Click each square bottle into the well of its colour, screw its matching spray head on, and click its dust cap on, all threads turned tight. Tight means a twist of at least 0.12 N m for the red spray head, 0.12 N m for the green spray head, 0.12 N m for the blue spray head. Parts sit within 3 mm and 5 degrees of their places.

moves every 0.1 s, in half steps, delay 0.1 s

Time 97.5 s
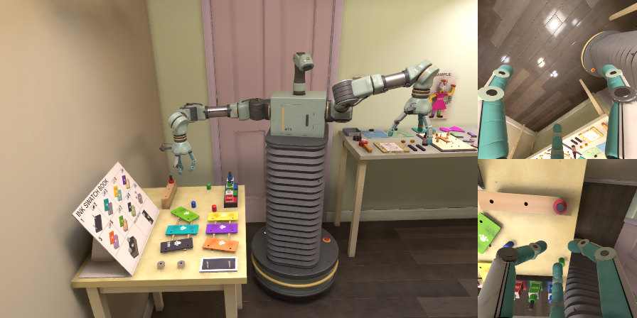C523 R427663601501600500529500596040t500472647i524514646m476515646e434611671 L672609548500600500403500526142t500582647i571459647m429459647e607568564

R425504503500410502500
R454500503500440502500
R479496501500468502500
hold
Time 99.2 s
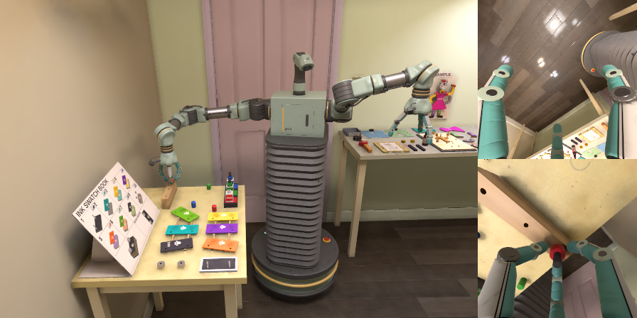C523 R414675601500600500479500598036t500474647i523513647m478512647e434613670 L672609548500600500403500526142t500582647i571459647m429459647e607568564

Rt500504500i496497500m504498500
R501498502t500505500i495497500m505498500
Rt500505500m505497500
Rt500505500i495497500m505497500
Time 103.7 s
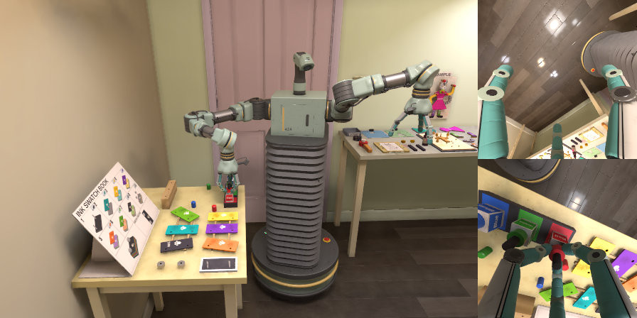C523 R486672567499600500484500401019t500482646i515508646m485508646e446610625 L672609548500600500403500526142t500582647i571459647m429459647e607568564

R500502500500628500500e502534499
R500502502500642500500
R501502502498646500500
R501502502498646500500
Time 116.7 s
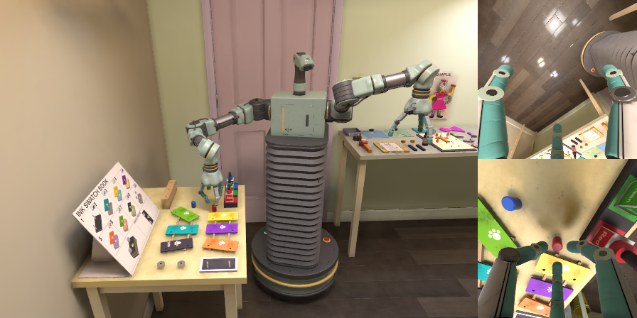C523 R469679554500600500599500488036t500474647i523513647m478513646e449621622 L672609548500600500403500526142t500582647i571459647m429459647e607568564

R501512502t500503499i498499499m502499499
R501528504t500508497i491495497m509495497
R501536504t500503499i497499499m503499499
R501530502t500507498i491495497m509495497
R502518500t500497502i503502502m497502502
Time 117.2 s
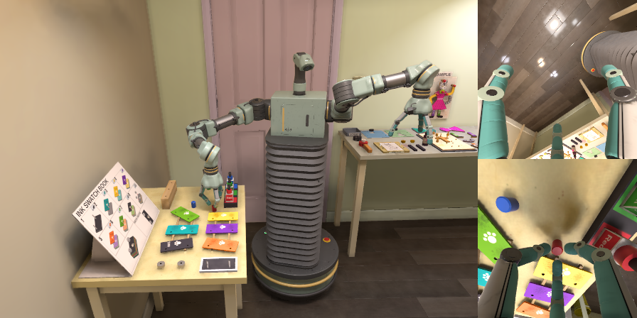C523 R469684555500600500599500488025t500480645i518510645m483510645e449624623 L672609548500600500403500526142t500582647i571459647m429459647e607568564

hold
hold
R501496502
Rt500499500
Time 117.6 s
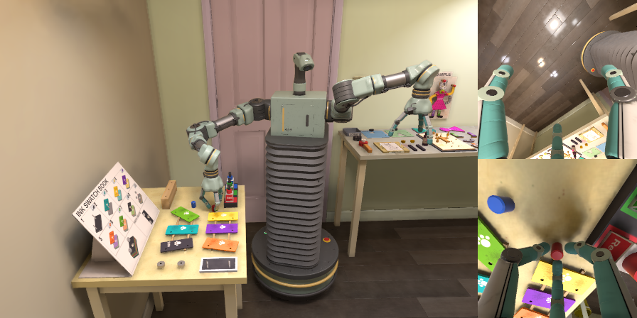C523 R469686555500600500599500488030t500477647i520512647m480512647e449624623 L672609548500600500403500526142t500582647i571459647m429459647e607568564

Rt500505500i496498500m503498500
Rt500506500i496497500m504497500
R500498502i495497500m504497500
Rt500506500i495497500m504497500
Rt500506500i495497500m504498500
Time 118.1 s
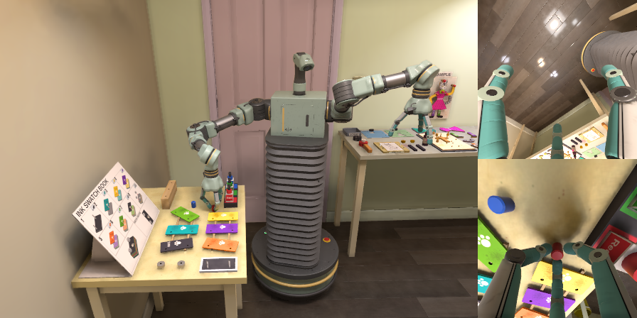C523 R469686555500600500599500488021t500483647i516509647m484509647e449624623 L672609548500600500403500526142t500582647i571459647m429459647e607568564

Rt500506500i495497500m505498500
R501494502t500504498i494497497m506497497
R501478502t500511493i484491490m515491490
R503454503t500518488i476486482m524486483
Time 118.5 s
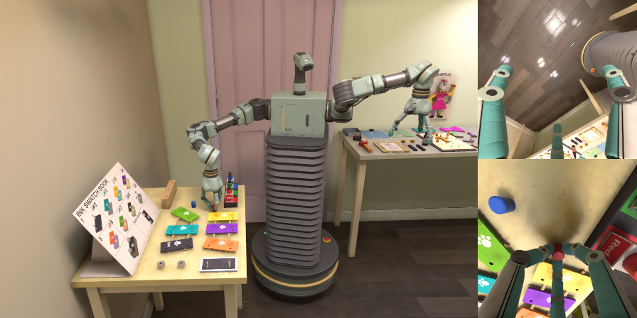C523 R469686555500600500599500488016t500485648i514508647m485509647e449624623 L672609548500600500403500526142t500582647i571459647m429459647e607568564

R507422506t500520488i475485482m525486483
R512400511i476486483m524486484
R526390521
R541394533
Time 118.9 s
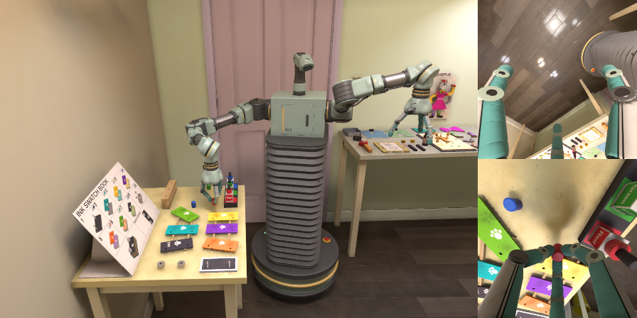C523 R470673556500600500599500488014t500486646i513508646m486508646e447616623 L672609548500600500403500526142t500582647i571459647m429459647e607568564

R562412547
R575436554
R573468554
R559494544
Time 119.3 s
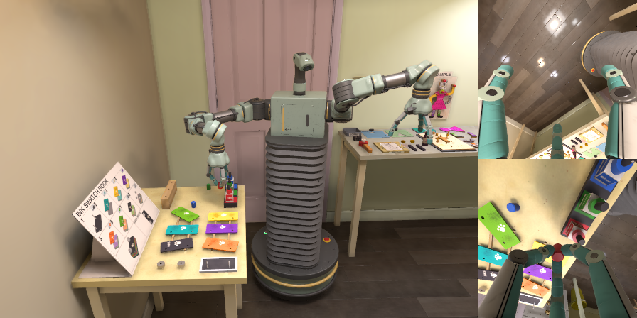C523 R480659563500600499599500488014t500486646i513508646m486508646e446610624 L672609548500600500403500526142t500582647i571459647m429459647e607568564

R536506528
hold
hold
hold
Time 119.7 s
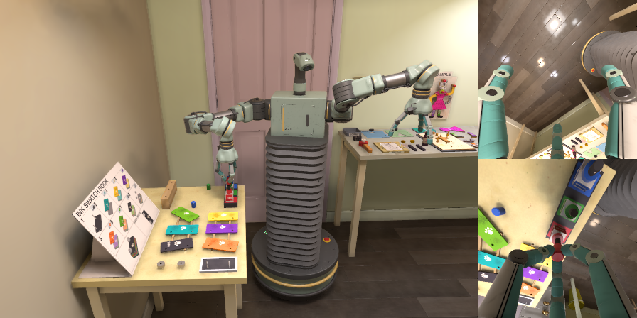C523 R486660567500600500599500488014t500486646i513508646m486508646e446612625 L672609548500600500403500526142t500582647i571459647m429459647e607568564

hold
R500502502t500524485i470482476m530483477
R500508502t500526484i469482474m532482475
R500516502t500526483m532482474
R500522502i468481473
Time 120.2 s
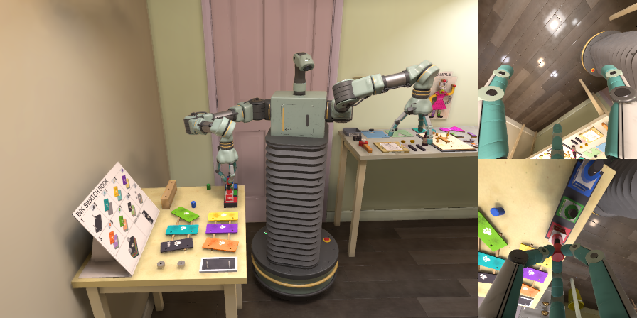C523 R486661567500600500599500488013t500487646i513508646m486508646e446612625 L672609548500600500403500526142t500582647i571459647m429459647e607568564

R501528502
R501532502
R500534502
R499536504
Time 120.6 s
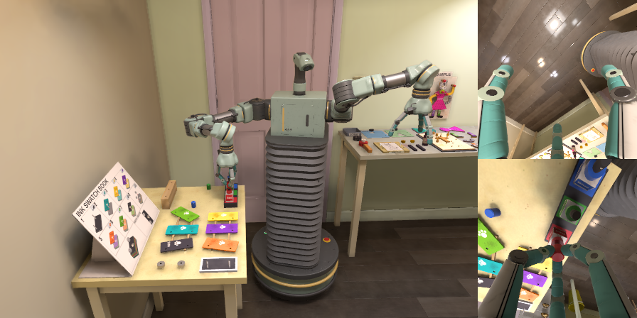C523 R486666567500600500599500488013t500487646i513508646m486508646e446616625 L672609548500600500403500526142t500582647i571459647m429459647e607568564

R497534503
R497538505
R497538505
hold
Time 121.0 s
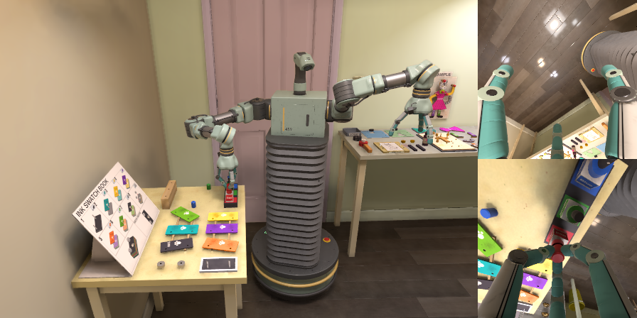C523 R486668567500600498599500488013t500487645i512508645m487508645e446617626 L673609549500600500403500526142t500582647i571459647m429459647e607568564

R499522504i469482476
R500508502
R501498502
R502494500
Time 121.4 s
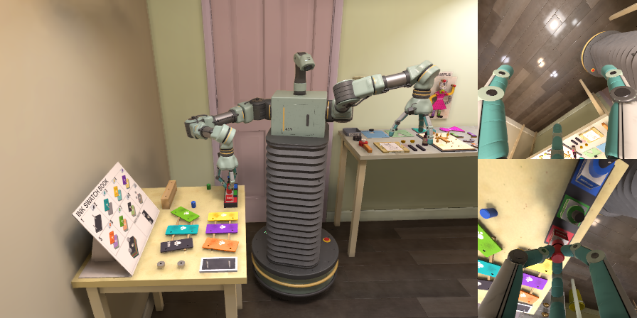C523 R486668567500600499599500488013t500487645i513508645m487508645e446617625 L673609548500600500403500526142t500582647i571459647m429459647e607568564

R501492502
hold
Ri468481474
hold
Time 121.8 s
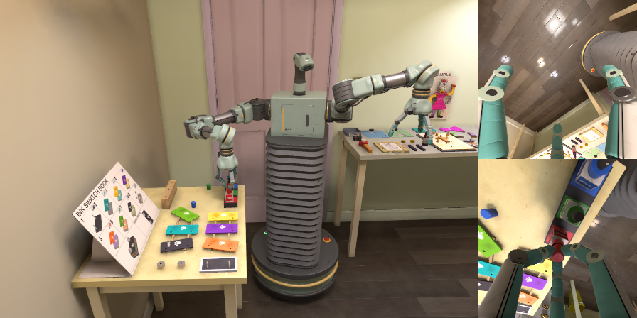C523 R486667567500600500599500488013t500487645i513508645m487508645e446616625 L672609548500600500403500526142t500582647i571459647m429459647e607568564

hold
hold
R502494500
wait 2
Rt500514493i482490489m517490490
R501492502500496500500t500501500i499500500m501500500
R501476502500476500500t500499500i501501500m499501500
R499456506500452500500t500498500i502501500m498501500
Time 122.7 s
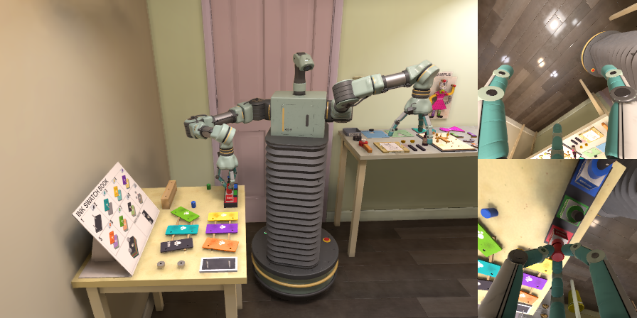C523 R486667567500600500600500492017t500485646i514509646m485509646e446615625 L672609548500600500403500526142t500582647i571459647m429459647e607568564

R485438525500428500500t500497499i502501499m498501499
R468436552500412500500t500492500i506503500m494504500
R449460578500402500500t500491500i507504500
R437488593500398500500i506503501m495503501
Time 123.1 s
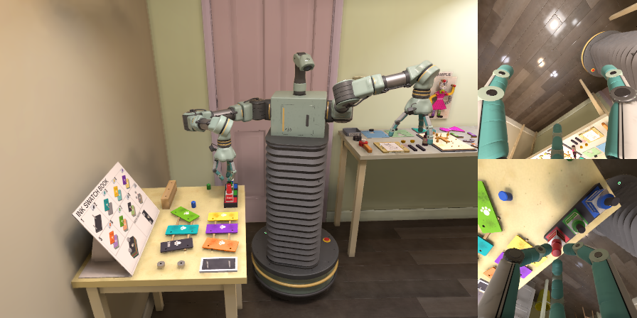C523 R481657574500600500592500538029t500478646i519511646m480511646e442607632 L672609548500600500403500526142t500582647i571459647m429459647e607568564

R433518599500398500500
R436536597500398500500
R439552594500398500500
R442560588500398500500t500499501
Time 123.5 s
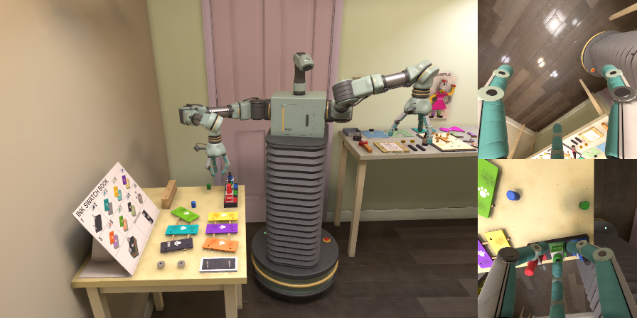C523 R470662590500600500554500584034t500475646i522513647m478513646e436607652 L672609548500600500403500526142t500582647i571459647m429459647e607568564

R446570583500398500500
R451574576500400500500
R462568560500412500500
R473556543500428500500
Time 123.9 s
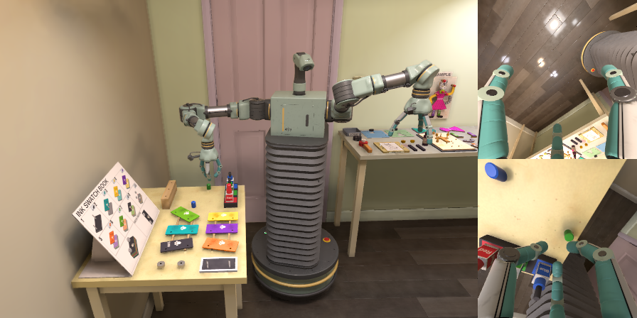C523 R461675604501600500499500600035t500474647i522513647m478513646e434610669 L672609548500600500403500526142t500582647i571459647m429459647e607568564

R485534525500454502500
hold
hold
hold
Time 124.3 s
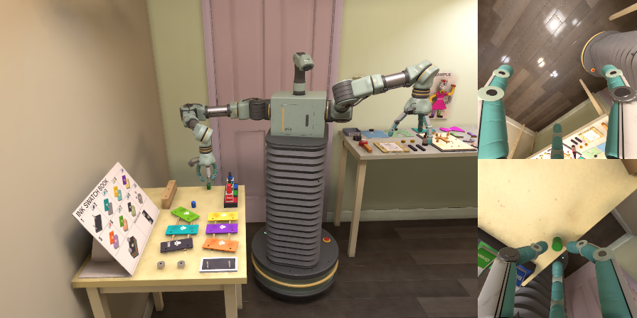C523 R459679607500600500478500598035t500474647i522513647m478513646e434611672 L672609548500600500403500526142t500582647i571459647m429459647e607568564

R502496500500500500500
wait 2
R502512500t500501500i499500500
R502528500t500505498i494497498m505497498
R502536500t500502500i498499500m501499500
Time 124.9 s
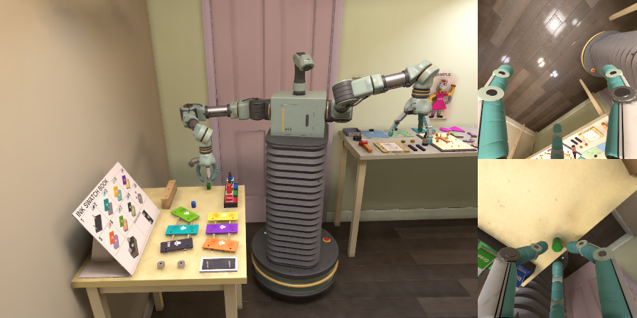C523 R459681606500600500478500598033t500475647i521512646m479512646e434611672 L672609548500600500403500526142t500582647i571459647m429459647e607568564

R502530500t500506498i494496498m506496498
R502516500t500499501i501500501m498501501
Ri502501501m499501501
Rt500498501
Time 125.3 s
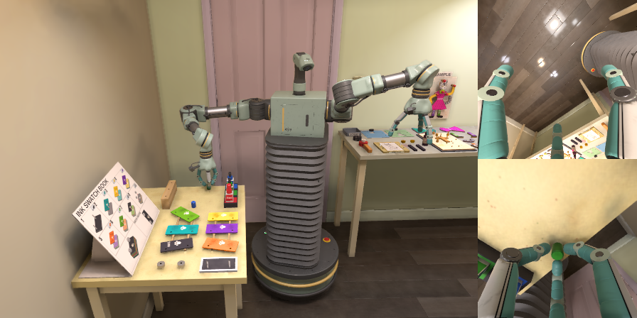C523 R459686606500600500478500598028t500477646i519511646m481511646e434613671 L672609548500600500403500526142t500582647i571459647m429459647e607568564

hold
hold
R501498502t500505500i495497500m504497500
R501500502
Rt500505500m504497500
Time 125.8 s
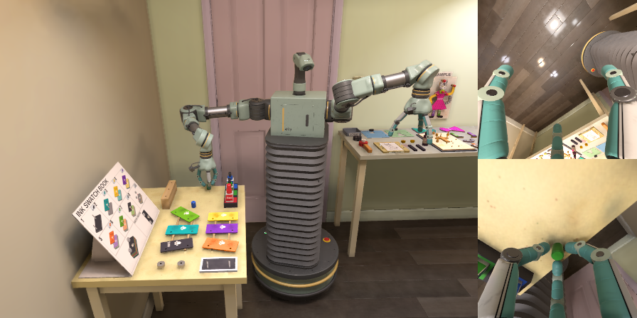C523 R459686606500600500478500598024t500480647i517510647m482510647e434613671 L672609548500600500403500526142t500582647i571459647m429459647e607568564

Rt500505500i495497500m505498500
Rt500505500i495497500m504498500
R501492502t500505500i495497500m505498500
R503476503t500504498i494496497m506496497
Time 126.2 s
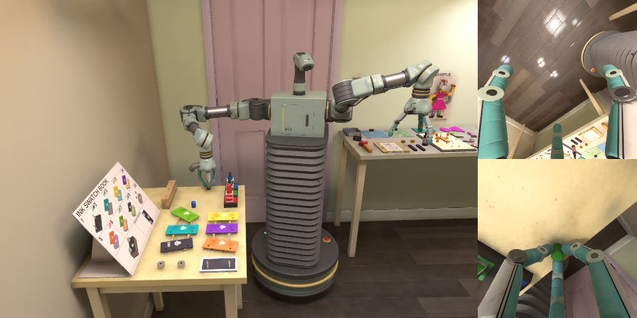C523 R459686606500600500479500598017t500484647i514508648m485509647e434613671 L672609548500600500403500526142t500582647i571459647m429459647e607568564

R504454501t500512493i484491490m515491490
R512424493t500518489i476486482m524486483
R523402483t500520489i475486482m524486483
R543396470t500519489
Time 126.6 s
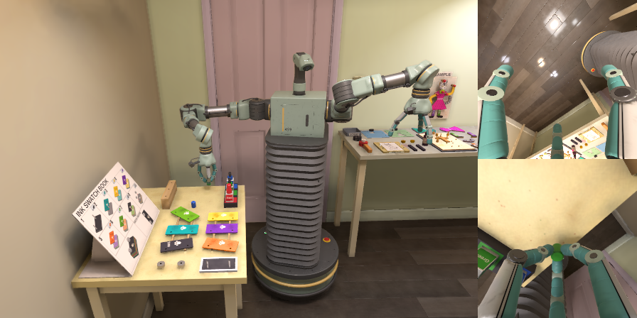C523 R460676605500600500479500598014t500485646i513507646m487508646e434610671 L672609548500600500403500526142t500582647i571459647m429459647e607568564

R558402457i476487483e504470429
R572420444e510468404
R582436437
R590460432
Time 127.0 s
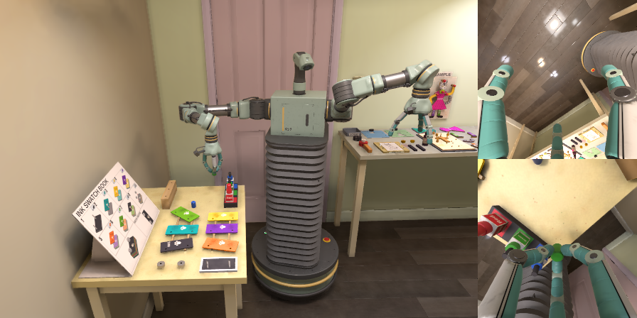C523 R471661596500600500479500598014t500485646i512507646m486508646e435605657 L672609548500600500403500526142t500582647i571459647m429459647e607568564

R592476431
R579494440
R561504454
R536506474
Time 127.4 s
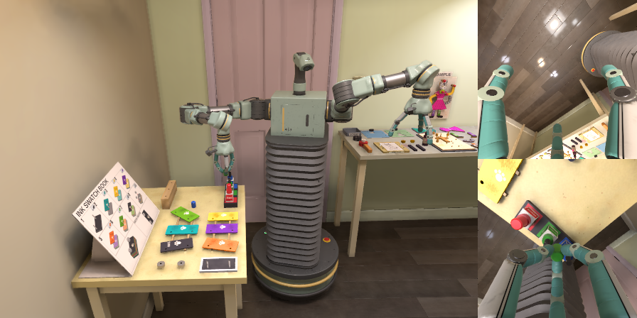C523 R485659585500600500479500598014t500485646i512507646m486508646e440604639 L672609548500600500403500526142t500582647i571459647m429459647e607568564

R517502490
hold
hold
hold
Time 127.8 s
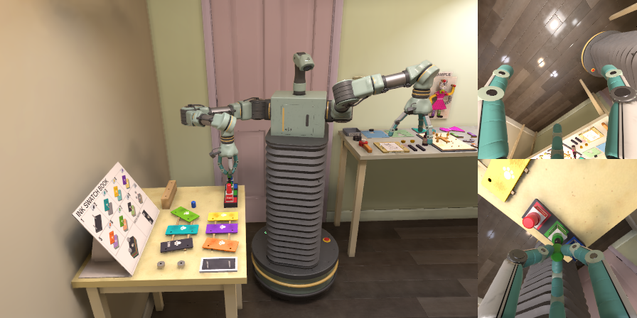C523 R487660584500600500479500598014t500486646i512507646m486508646e440604637 L672609548500600500403500526142t500582647i571459647m429459647e607568564

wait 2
R500504502t500524485i470483475m530483476
R498510501t500525484i469482473m531482474
R498518501m532482474
R500522502t500525484i469482473
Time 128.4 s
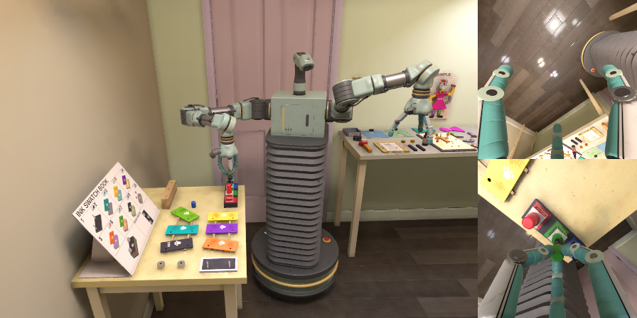C523 R486661584500600500478500598013t500486646i512507646m487508646e440605637 L672609548500600500403500526142t500582647i571459647m429459647e607568564

R501526502
R501530502
R501534504
R499534504
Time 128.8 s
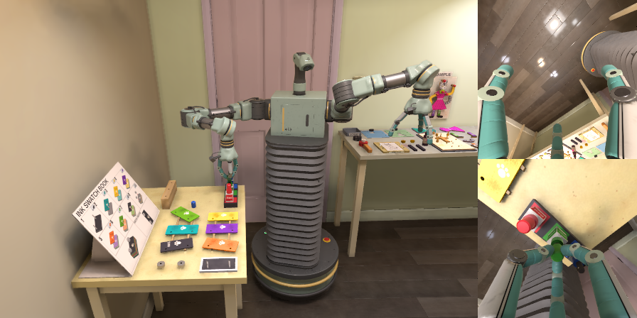C523 R486666584500600500478500598013t500486646i512507646m487508646e440608637 L672609548500600500403500526142t500582647i571459647m429459647e607568564

R499530506
R499534506
R497534505
hold
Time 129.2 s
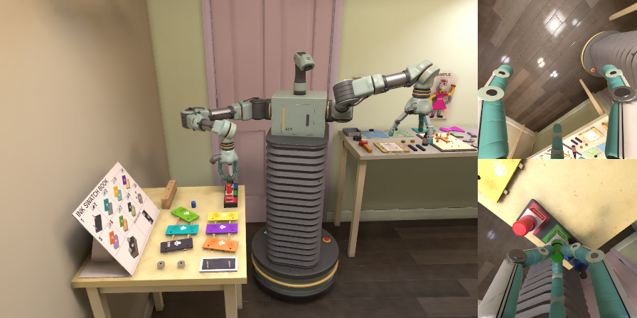C523 R486668584500600498479502598013t500486645i512507645m487507645e440609638 L673609549500600500403500526142t500582647i571459647m429459647e607568564

R497518503
R499506504i469483476m531482476
R500496502
R501490502
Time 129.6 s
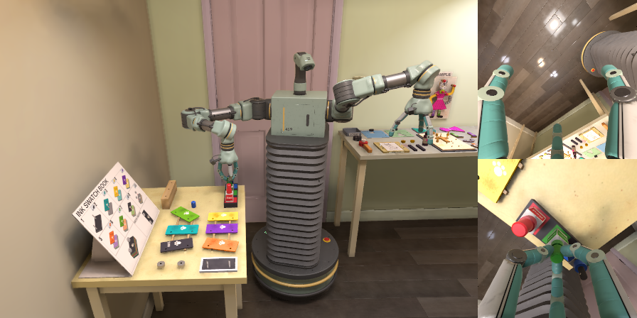C523 R486668584500600499479501598013t500485645i512507644m487507645e440609638 L673609548500600500403500526142t500582647i571459647m429459647e607568564

R501490502
hold
hold
hold
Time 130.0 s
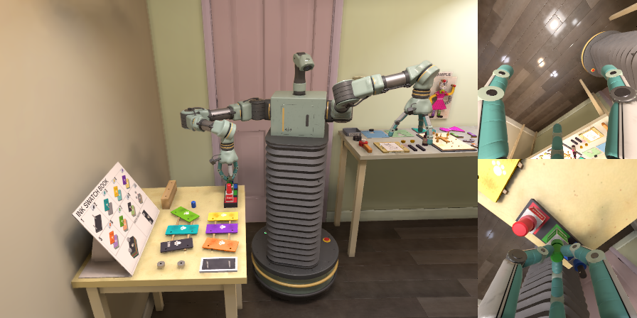C523 R486668584500600500478500598013t500485645i512507645m487507645e440609637 L672609548500600500403500526142t500582647i571459647m429459647e607568564

hold
R501494502t500520489i475486483m525486483
R502492500t500507497i491495496m509495496
R501476502500498500500t500499500i501500500m499500500
R498458500500496500500t500498500i501501500m498501500
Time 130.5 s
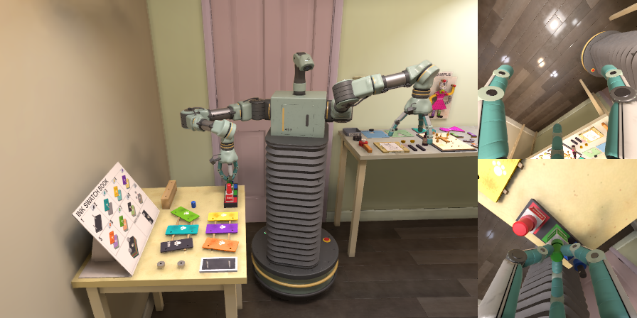C523 R486667584500600500478500598016t500484646i513507646m485508646e440608637 L672609548500600500403500526142t500582647i571459647m429459647e607568564

R484440492500492500500t500497499i502502499m498501499
R463440484500492500500t500497499i503502499m498502499
R439474472500490500500t500493500i507504500m494504500
R419514463500490500500t500493501i507504501m494504501
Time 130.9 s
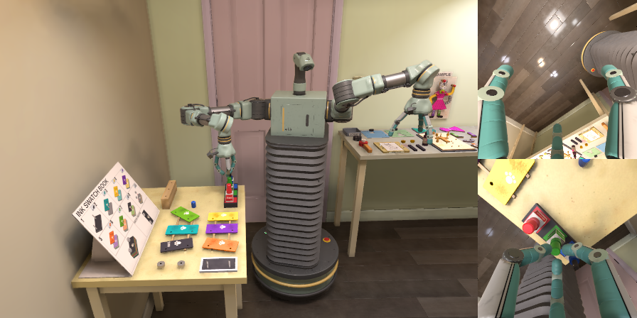C523 R481658581500600500474500597024t500480645i516509645m482510645e440603639 L672609548500600500403500526142t500582647i571459647m429459647e607568564

R410546458500490500500
R407562460500490500500i503502501
R409564460500492502500i502501501
R411566461500492502500
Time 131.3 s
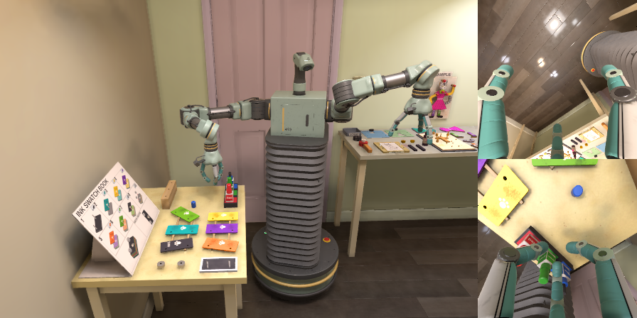C523 R465668574501600500468500595034t500475646i522513646m478512646e439607640 L672609548500600500403500526142t500582647i571459647m429459647e607568564

R411560459500490502500
R413556459500490502500
R423542464498492501500
R439526472498494501500
